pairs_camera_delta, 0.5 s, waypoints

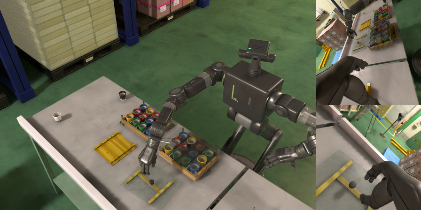R -40 332 1581, 3 75 67, -56 56 -60, 37, tips 15 21 124, 23 72 125, 7 73 125, -10 40 66, -21 39 60. L 559 273 1390, 4 75 66, 95 17 -25, 96, tips 15 12 123, 21 -106 124, 4 -106 125, -13 -107 122, -28 -104 102. Base. Camera 2265, -4 -75 -66

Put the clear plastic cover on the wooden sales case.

R: position x=-1 y=-1 z=+0 rotation rx=-0.1 ry=+0.0 rz=+0.0 grip=-1 thumb thumb_x=+0 thumb_y=+0 thumb_z=+0 index index_x=+0 index_y=-1 index_z=+0 middle middle_x=+0 middle_y=+0 middle_z=+0 ring ring_x=-1 ring_y=+0 ring_z=+0 little little_x=+1 little_y=+0 little_z=+0 | L: position x=-1 y=-1 z=+0 rotation rx=-0.1 ry=+0.0 rz=+0.0 | base forward=+23 left=+44 turn_left=-2.5
